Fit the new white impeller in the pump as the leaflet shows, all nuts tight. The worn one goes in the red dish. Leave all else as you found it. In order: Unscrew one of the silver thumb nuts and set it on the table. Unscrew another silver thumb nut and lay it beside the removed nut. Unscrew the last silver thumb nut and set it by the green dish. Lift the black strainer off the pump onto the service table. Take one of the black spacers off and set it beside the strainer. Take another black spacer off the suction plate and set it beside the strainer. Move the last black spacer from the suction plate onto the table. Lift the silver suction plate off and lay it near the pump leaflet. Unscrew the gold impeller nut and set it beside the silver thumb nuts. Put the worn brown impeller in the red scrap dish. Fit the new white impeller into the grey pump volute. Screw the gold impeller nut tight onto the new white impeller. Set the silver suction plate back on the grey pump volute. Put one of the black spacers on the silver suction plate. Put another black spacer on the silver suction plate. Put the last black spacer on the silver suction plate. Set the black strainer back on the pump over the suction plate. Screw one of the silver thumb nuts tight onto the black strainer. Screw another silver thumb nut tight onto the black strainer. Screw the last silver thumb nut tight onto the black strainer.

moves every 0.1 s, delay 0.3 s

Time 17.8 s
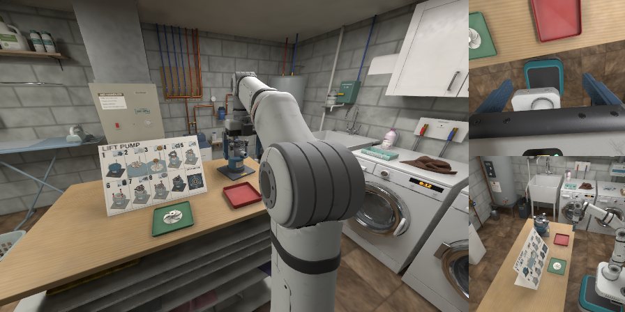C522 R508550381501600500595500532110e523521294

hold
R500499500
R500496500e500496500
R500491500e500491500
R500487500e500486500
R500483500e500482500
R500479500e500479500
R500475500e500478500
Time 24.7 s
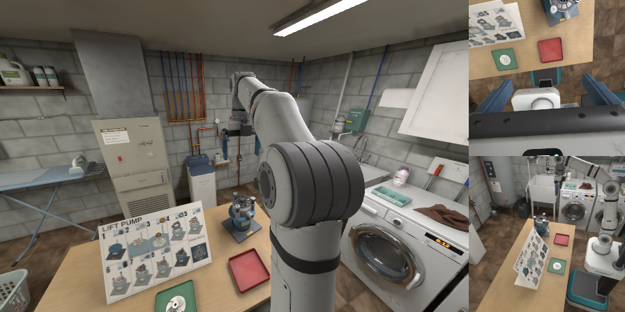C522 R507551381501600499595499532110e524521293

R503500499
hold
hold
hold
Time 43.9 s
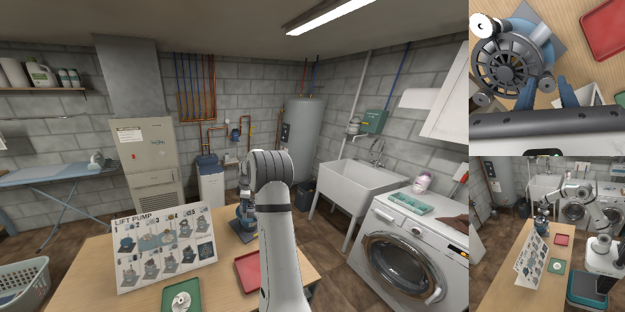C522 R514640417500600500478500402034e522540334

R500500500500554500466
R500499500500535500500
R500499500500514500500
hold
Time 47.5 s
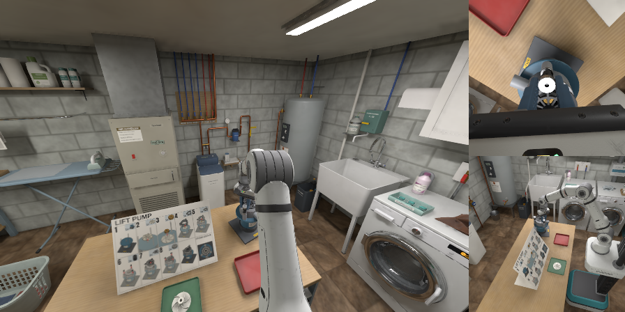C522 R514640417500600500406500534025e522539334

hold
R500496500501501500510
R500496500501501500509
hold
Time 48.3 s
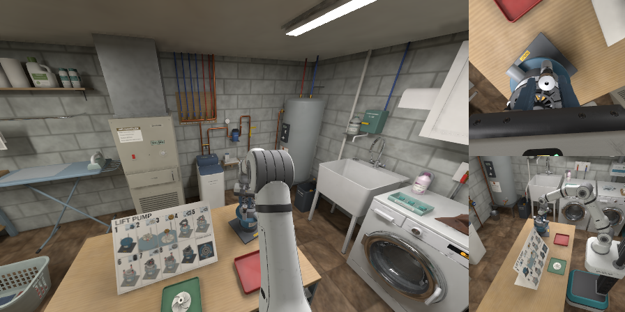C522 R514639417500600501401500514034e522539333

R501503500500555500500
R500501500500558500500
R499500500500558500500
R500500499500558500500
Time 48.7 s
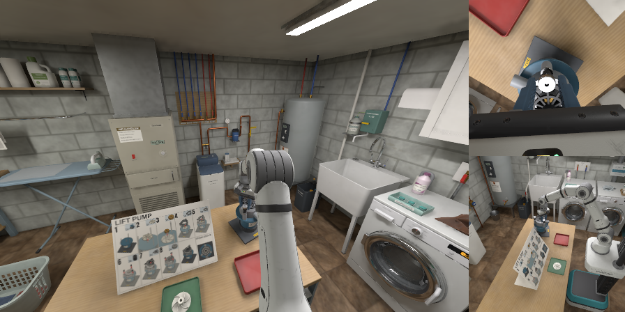C522 R514640417500600500415500553034e522539334

R501500499499558500500
R500500500499558500500
R500499500500558500500
R500499500500558500500
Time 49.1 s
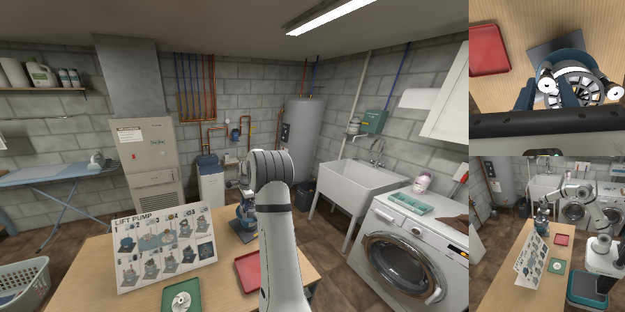C522 R514640417500600500482500598034e522539334

R500499500500558500500
R500500500500558500500
R500500500500558500500
R500500499500558500500
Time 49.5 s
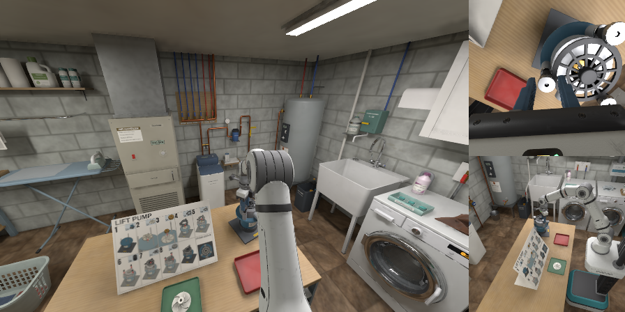C522 R514640417500600500561500580034e522540334

R500500499500558500500
R500500500500558501500
R500499500500558501500
R500499500500558500500
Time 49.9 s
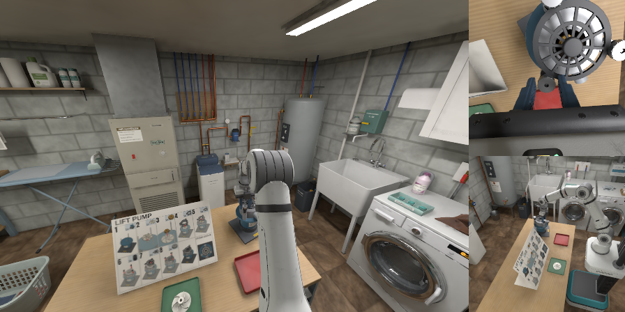C522 R514640417500600500600500509034e522540334

R500499500499558500500
R500500500500558500500
R501500500500558500500
R500500499500558500500
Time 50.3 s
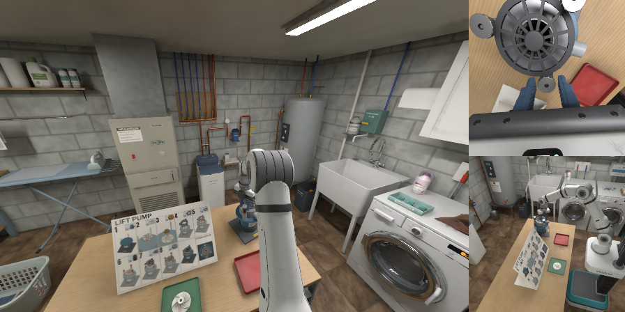C522 R514640417500600500573500432034e522539334

R500500500500558500500
R500500500500558500500
R500499500500558500500
R500499500500558501500
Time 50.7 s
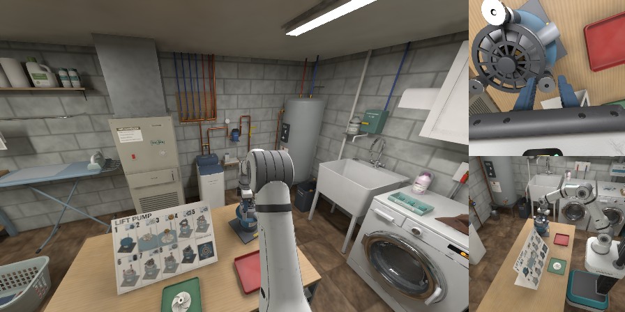C522 R514640417500600500499500400034e522540334

R500500500500558500500
R500500500500555500466
R500500500500535500500
R500499499500514500500
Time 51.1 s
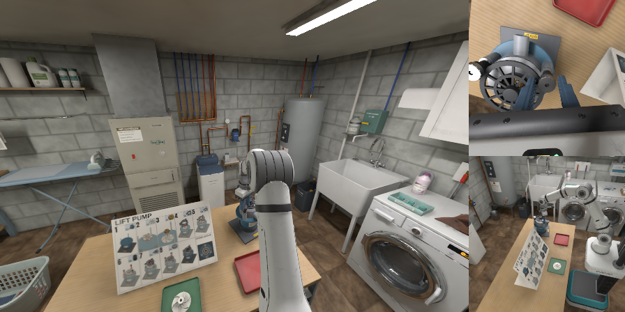C522 R514640417500600500425500434034e522540334

hold
R500499499500496500500
R500498499500476500500
R500497500500455500500
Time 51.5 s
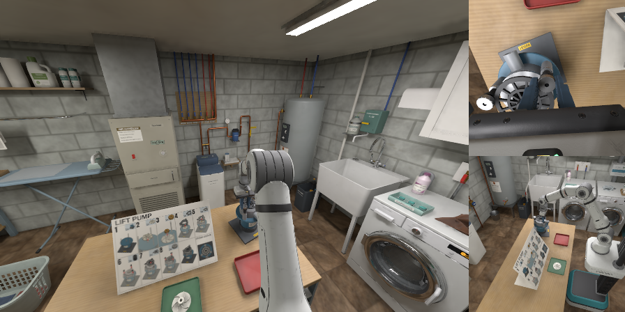C522 R514640417500600500405500470025e522540334

R500496500500444500500
R500495500501443500500
R500495500501442500500
R500495500501442500500
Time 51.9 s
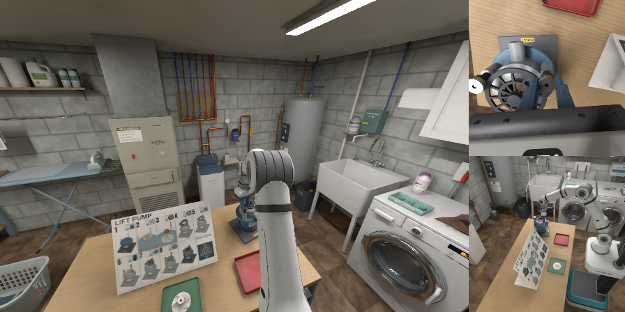C522 R514640417500600500425500433024e522540334

R500495500500442500500
R500495500500442500500
R500495500501442500500
R500495500501442500500
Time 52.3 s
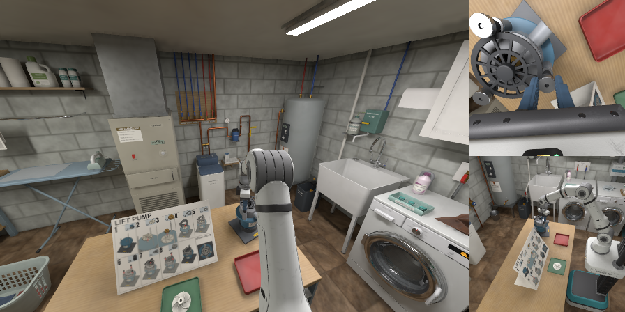C522 R514640417500600500499500400024e522539333

R500495500501442500500
R500495500501442500500
R500495500500442500500
R500495500500442500500
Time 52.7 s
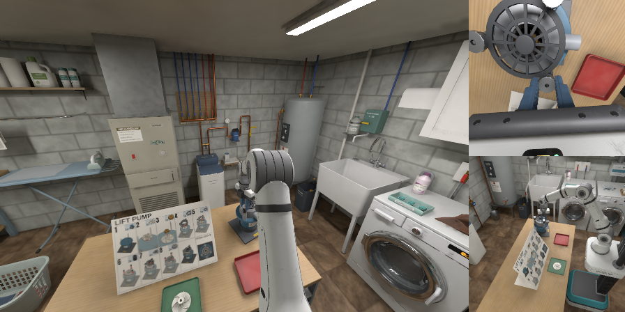C522 R514640417500600500573500432024e522539333

R500495500501442500500
R500495500501442500500
R500495500501441500500
R500495500501441501500
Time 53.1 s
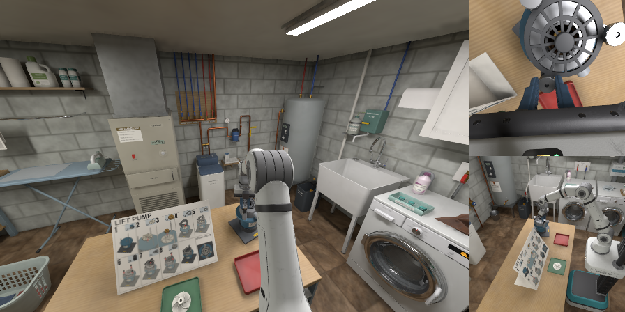C522 R514640417500600499600500508024e522540334

R500496500500442501500
R500496500500442500500
R500496500501442500500
R500496500501442500500
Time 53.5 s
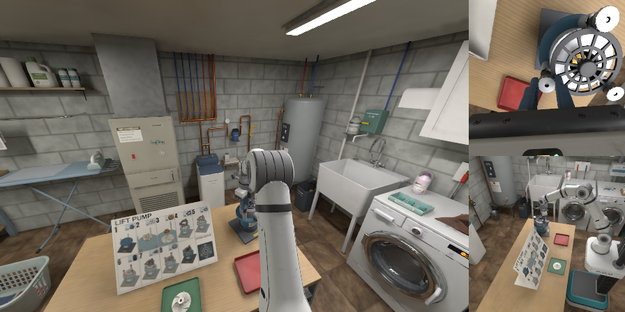C522 R514640417500600500560500580024e522539333

R500496500501442500500
R500496500501442500500
R500496500501442500500
R500496500501442500500
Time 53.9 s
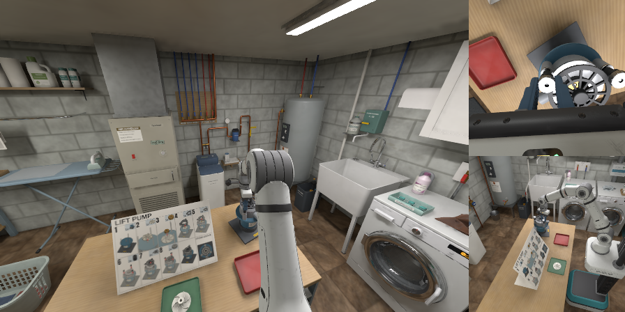C522 R514640417500600500482501598024e522539333

R500496500501442500500
R500496500501446500500
R500496500501465501500
R500496500500486501500
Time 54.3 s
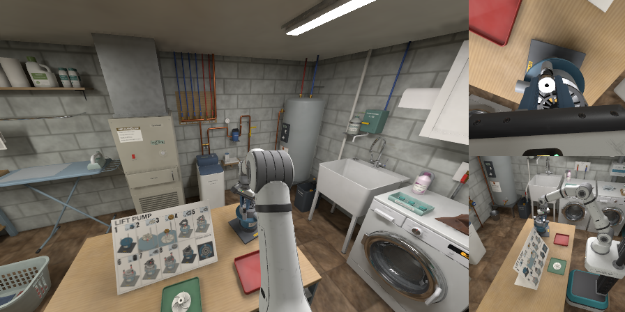C522 R514640417500600500415501553024e522539334

hold
R500496500501500500500
hold
hold
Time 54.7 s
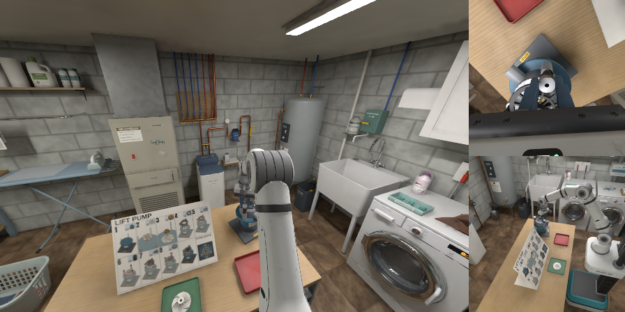C522 R514640417500600499401500513024e522540334

R500496500500501500510
hold
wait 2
R500502499500504500500
R500503500500523500500
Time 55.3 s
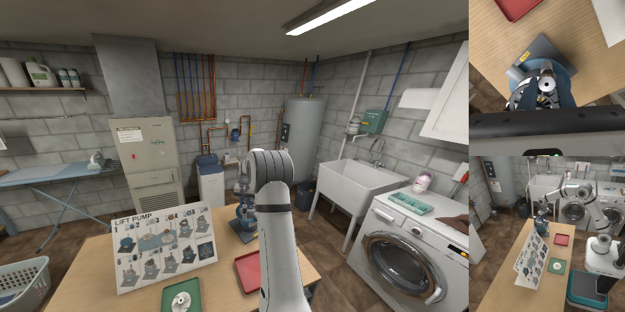C522 R514639417500600500401500513032e522539333

R501503499500545500500
R501502500500556500500
R500501500500558500500
R500500499500558500500
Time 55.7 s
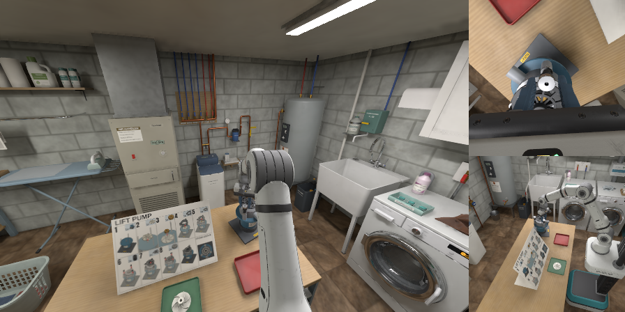C522 R514639417500600500403500526034e522539333

R500500499500559500500
R500500500500559500500
R500500500500558501500
R500500500500558501500
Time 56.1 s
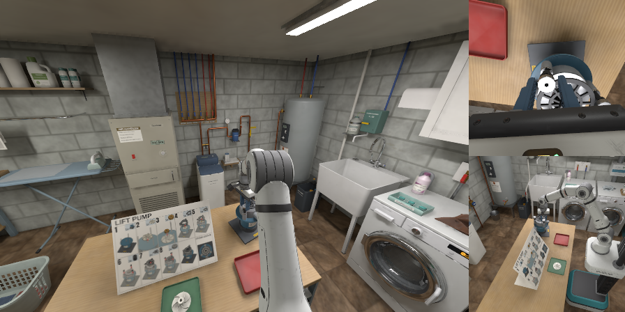C522 R514640417500600500453500588034e522539334

R500499499499558500500
R500499500499558500500
R500500500500559500500
R500500500500559500500
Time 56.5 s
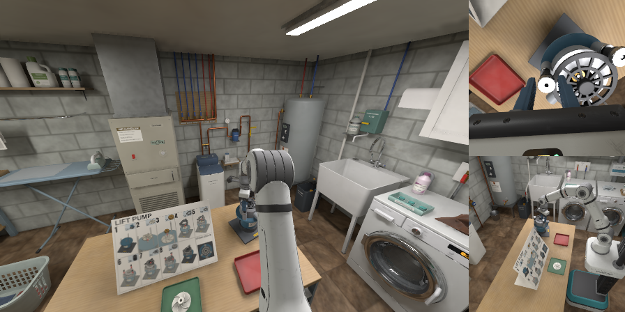C522 R514640417500600500534500594034e522539333

R500500499500555500466
R500500500500535500500
hold
R500499500500502500500
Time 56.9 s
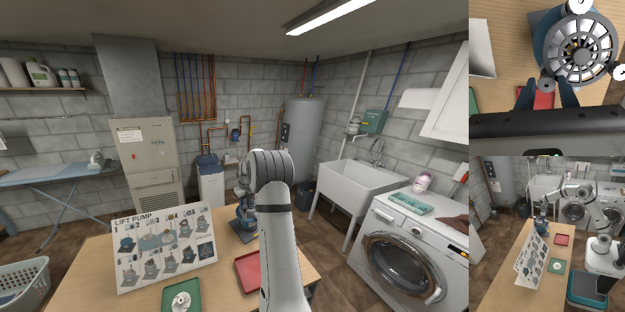C522 R514640417500600500593500537034e522539334

R500499500500496500500
R500498500500477500500
R500497500500455500500
R500496500500444500500
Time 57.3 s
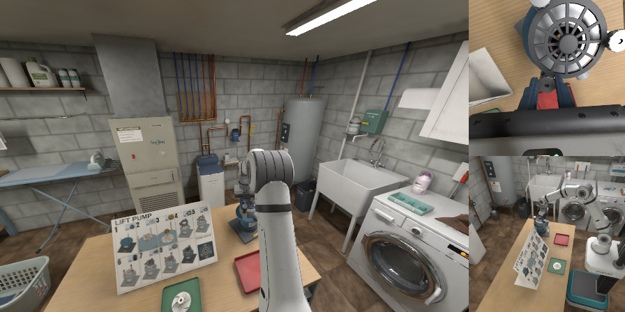C522 R514640417500600500600500507025e522539334

R500495500500442500500
R500495500500442500500
R500495500500442500500
R500495500500441500500
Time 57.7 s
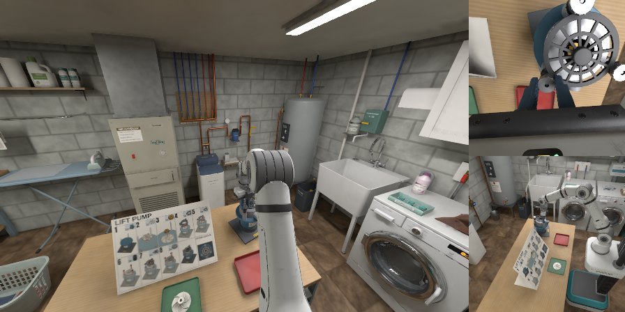C522 R514640417500600500583500556025e522539333

R500495500500441500500
R500495500501442500500
R500495500501442500500
R500495500501441500500
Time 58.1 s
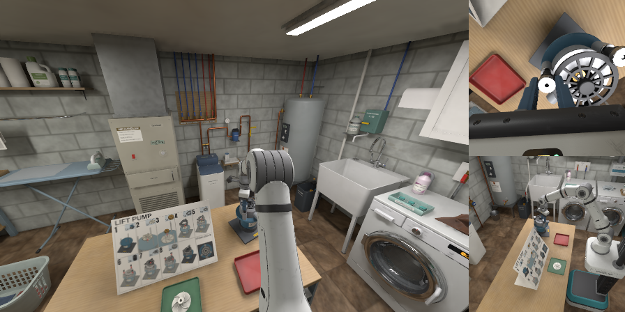C522 R514640417500600500514500599025e522539333

R500495500500441500500
R500500499500442500500
R500502500500446500500
R500501499500465500500
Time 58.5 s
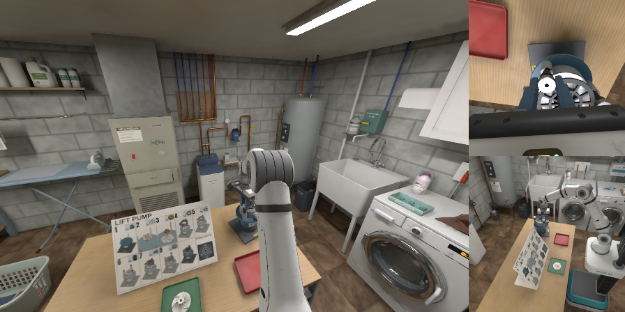C522 R514639417500600500435500576025e522539333

R501499499500486500500
hold
R500500500
R500498500
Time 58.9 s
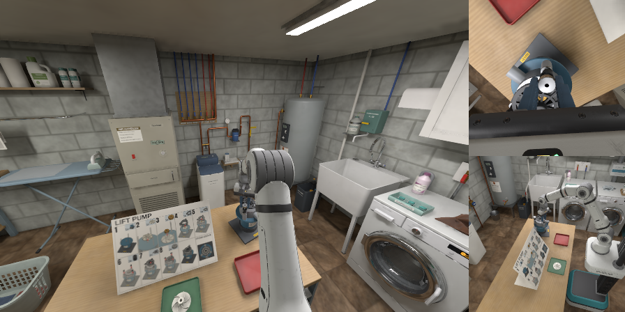C522 R514639417500600500401500516025e522539333

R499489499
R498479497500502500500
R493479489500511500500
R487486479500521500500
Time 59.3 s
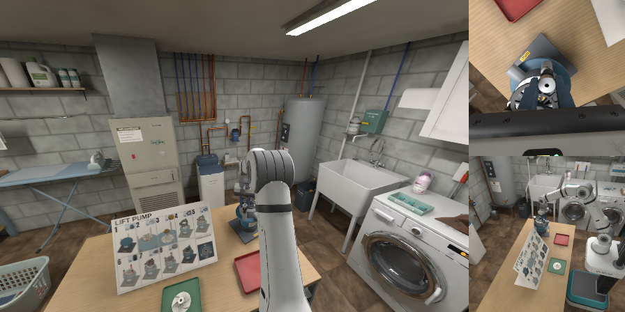C522 R514638417500600500401500514025e522539333

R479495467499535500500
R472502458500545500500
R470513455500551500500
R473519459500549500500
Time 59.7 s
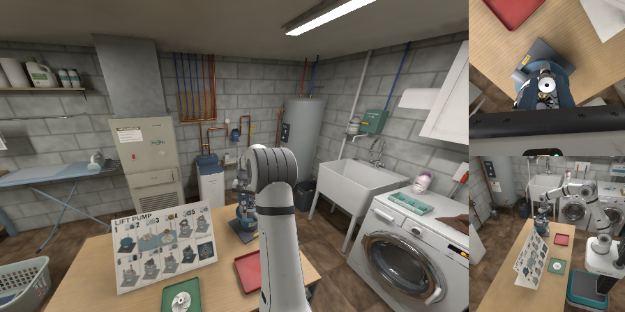C522 R511631413500600500404500529026e521535327

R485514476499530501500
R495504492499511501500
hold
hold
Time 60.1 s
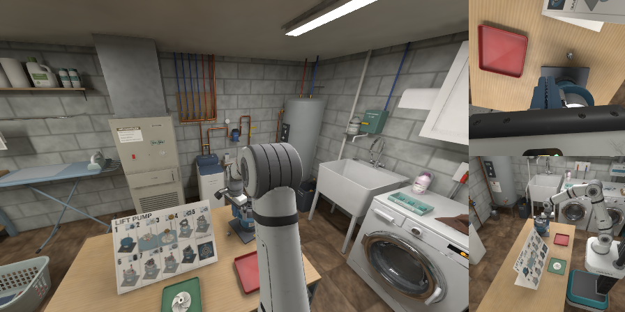C522 R500636395501600501443500582000e517529317

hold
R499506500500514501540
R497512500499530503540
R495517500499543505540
